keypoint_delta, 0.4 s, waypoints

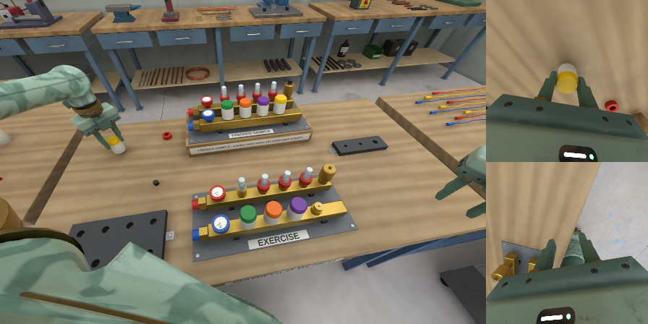R 458 356 186, 0 100 0, 66 0 -75, 45. L -452 447 468, 0 100 0, 57 0 82, 39. Base. Head 24 50. Camera 1379, 0 77 64, 100 0 0

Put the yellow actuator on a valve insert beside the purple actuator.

R500500500 L625424460496499494506499509 B500500500
